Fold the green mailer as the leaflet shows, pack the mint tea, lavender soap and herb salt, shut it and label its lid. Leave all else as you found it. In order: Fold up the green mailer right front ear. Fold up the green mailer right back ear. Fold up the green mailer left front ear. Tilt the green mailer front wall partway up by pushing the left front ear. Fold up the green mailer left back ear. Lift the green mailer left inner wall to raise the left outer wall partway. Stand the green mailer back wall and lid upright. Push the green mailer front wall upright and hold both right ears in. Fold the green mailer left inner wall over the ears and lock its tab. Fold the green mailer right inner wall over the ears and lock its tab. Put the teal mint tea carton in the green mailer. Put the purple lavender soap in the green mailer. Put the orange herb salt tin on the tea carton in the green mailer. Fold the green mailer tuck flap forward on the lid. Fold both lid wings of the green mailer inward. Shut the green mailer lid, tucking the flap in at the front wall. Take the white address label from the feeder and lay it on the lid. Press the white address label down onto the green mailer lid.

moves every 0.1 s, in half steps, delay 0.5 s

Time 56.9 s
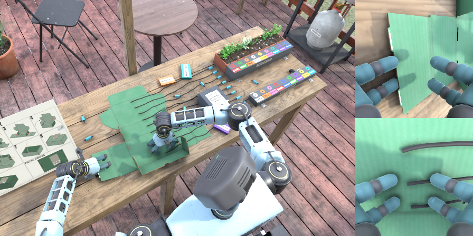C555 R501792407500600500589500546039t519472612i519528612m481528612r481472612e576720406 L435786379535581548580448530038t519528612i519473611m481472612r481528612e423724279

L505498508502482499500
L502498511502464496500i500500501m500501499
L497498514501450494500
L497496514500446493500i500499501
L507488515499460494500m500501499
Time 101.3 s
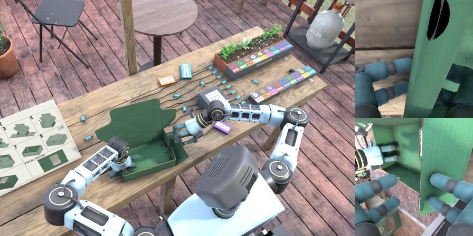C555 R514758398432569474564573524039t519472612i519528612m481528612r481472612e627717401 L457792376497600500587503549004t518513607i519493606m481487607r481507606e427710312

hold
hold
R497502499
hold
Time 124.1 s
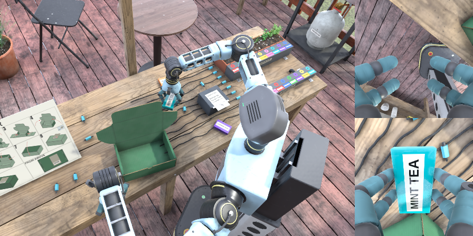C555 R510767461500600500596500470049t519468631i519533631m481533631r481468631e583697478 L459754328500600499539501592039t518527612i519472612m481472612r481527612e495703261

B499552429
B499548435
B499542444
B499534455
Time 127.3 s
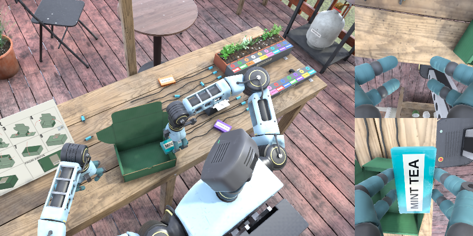C555 R511757393501600501547500412049t519468631i519533631m481533631r481468631e580685420 L432754348499600499577501564039t518527612i519472612m481472612r481527612e433703272

R418514483
R459508491
hold
R500500500
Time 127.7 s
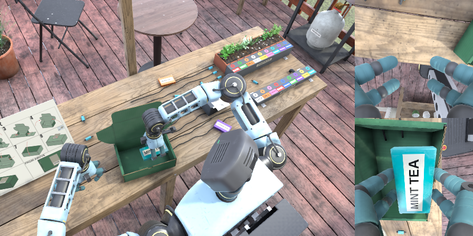C555 R490759386502600500540499408049t519468631i519533631m481533631r481468631e559688412 L432754348499600499577501564039t518527612i519472612m481472612r481527612e433703272

hold
R500504500
R498530508
R495558518
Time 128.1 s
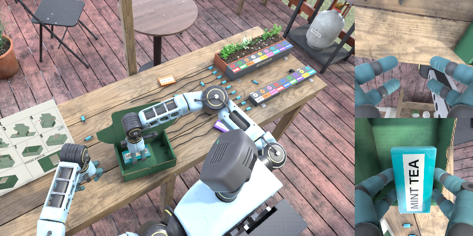C555 R474762383501600500535500406049t519468631i519533631m481533631r481468631e546693404 L431754348499600499577501564039t518527612i519472612m481472612r481527612e433703272

R495578522
R495582522
R498578515
R500570507
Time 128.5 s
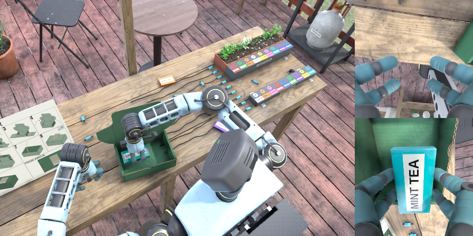C555 R473763383500600500535500406049t519468631i519533631m481533631r481468631e546694403 L432754348499600499577501564039t518527612i519472612m481472612r481527612e433703272

R501556502
R503542498
R503524498
hold
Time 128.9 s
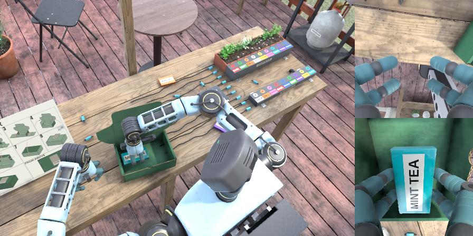C555 R472773386500600500535500406049t519468631i519533631m481533631r481468631e544700404 L432754348499600499577501564039t518527612i519472612m481472612r481527612e433703272

hold
R503498501
hold
Rt500507499i500489498m500490499r500510499
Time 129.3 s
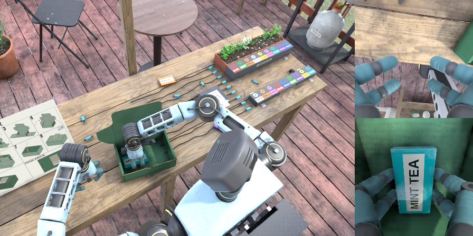C555 R471785387500600500535500406049t519468631i519533631m481533631r481468631e543706403 L432754348499600499577501564039t518527612i519472612m481472612r481527612e433703272

Rt500502500i500496500m500497500r500503500
Rt500499500i500501500m500501500r500499500
Rt500497500i500503500m500503500r500497500
Rt500495500i500505500m500505500r500495500
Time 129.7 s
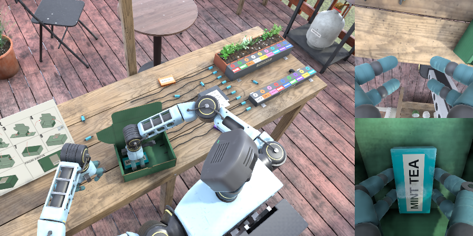C555 R471787387500600500535500406049t519468631i519533631m481533631r481468631e543707403 L432754348499600499577501564039t518527612i519472612m481472612r481527612e433703272

Rt500489500i500510500m500510500r500489500
Rt500491500i500508500m500508500r500491500
Rt500495500i500505500m500505500r500494500
hold
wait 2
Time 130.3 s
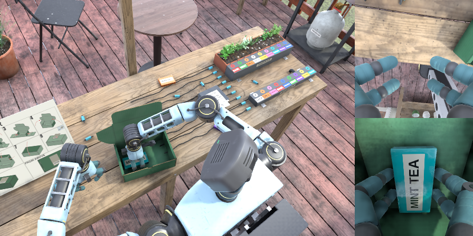C555 R471787387500600500535500406055t519464631i519536631m481536631r481465631e543707403 L432754348499600499577501564039t518527612i519472612m481472612r481527612e433703272

hold
R503492501
R503468501e501478497
R503438498
R507408489
R515394479500502500500
R539396476500506500500
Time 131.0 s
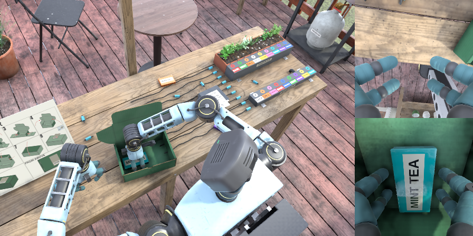C555 R471787387500600500535500406071t519456631i519543631m481544631r481457631e543707403 L432754348499600499577501564039t518527612i519472612m481472612r481527612e433703272

R566412477500512500500
R600438482499518498500
R621462490499524498500
R635480500499528498500
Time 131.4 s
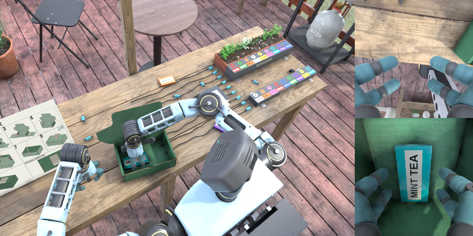C555 R472778387500600500535500406071t519456631i519543631m481544631r481457631e544701403 L432754348499600499577501564039t518527612i519472612m481472612r481527612e433703272

R640488509499528498500
R638496520499530498500
R635502531498530497500
R633508542498530497500
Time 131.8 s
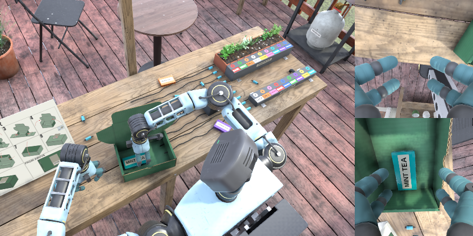C555 R481762383499600501529501404071t519456631i519543631m481544631r481457631e552689407 L432754348499600499577501564039t518527612i519472612m481472612r481527612e433703272

R629512551498530497500
R628516557499530498500e636512514
R626516558499530498500
R626516558499530498500
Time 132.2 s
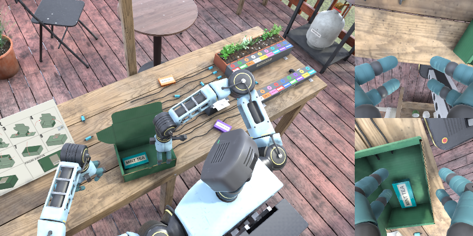C555 R504759384499600501513501401071t519456631i519543631m481544631r481457631e571682416 L432754348499600499577501564039t518527612i519472612m481472612r481527612e433703272

R624518559501530497500e650562486
R622520563501530497500e650592476
R618524568501530497500e641606461
R612530576501530497500
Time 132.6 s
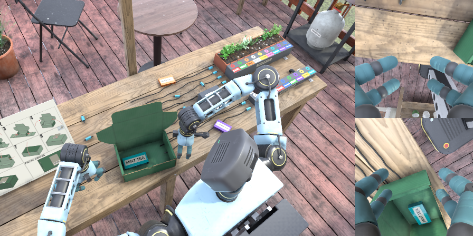C555 R526761393499600500495500400071t519456631i519543631m481544631r481457631e594683420 L432754348499600499577501564039t518527612i519472612m481472612r481527612e433703272

R604534583501528497500
R595538591501526497500
R591540596501526497500
R587542601502526496500
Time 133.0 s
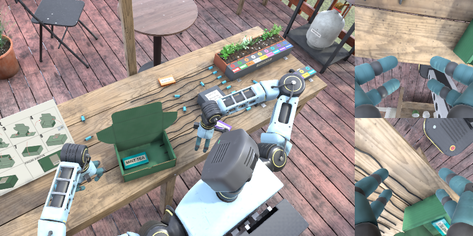C555 R547764403498600500477500403071t519456631i519543631m481544631r481456631e621693418 L432754348499600499577501564039t518527612i519472612m481472612r481527612e433703272

R582542597502524496500
R559530567502518496500
R533516534
hold
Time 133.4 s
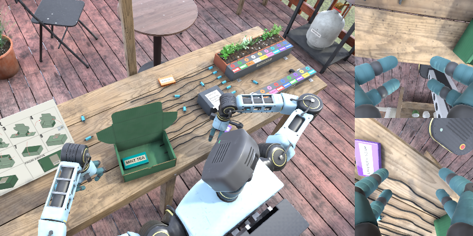C555 R565769418498600499461499408071t519456631i519543631m481544631r481456631e642709408 L432754348499600499577501564039t518527612i519472612m481472612r481527612e433703272

hold
hold
R493524504t500505500i500495500m500496500r500504500
R488550510
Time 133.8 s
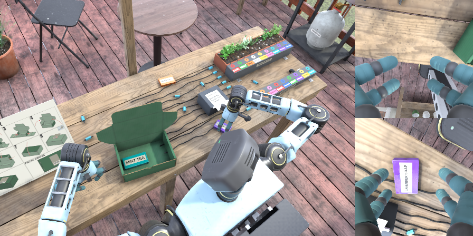C555 R578776434499600499449499414071t519456631i519543631m481544631r481456631e648715402 L432754348499600499577501564039t518527612i519472612m481472612r481527612e433703272

R488562510t500505500i500495500m500496500r500504500
R492556505t500505500i500495500m500495500r500505500
R498534501t500505500i500495500m500495500
Rt500505500i500495500m500495500r500505500
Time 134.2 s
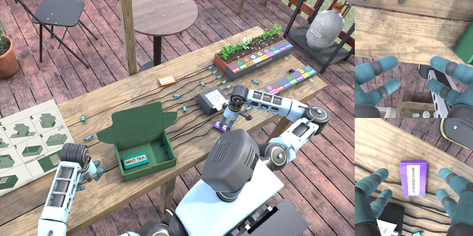C555 R580776435500600500448500415071t519456631i519543631m481544631r481456631e648715401 L432754348499600499577501564039t518527612i519472612m481472612r481527612e433703272

Rt500505500i500495500m500495500r500505500
R501500497t500505500i500495500m500495500r500505500
Rt500505500i500495500m500495500r500505500
Rt500502500i500499500m500495500r500505500
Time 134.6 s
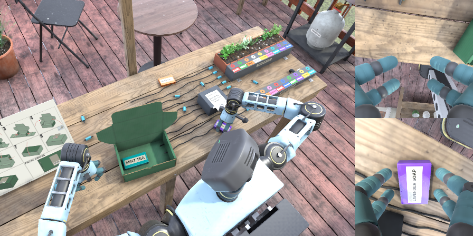C555 R577786437501600500448500415060t519462631i519538631m481540631r481461631e645714405 L432754349499600499577501564039t518527612i519472612m481472612r481527612e433703272

Rt500499500m500499500r500505500
Rt500501500i500498500m500498500r500502500
Rt500505499i500492499m500493499r500506499
Rt500509498i500487497m500487497r500511497
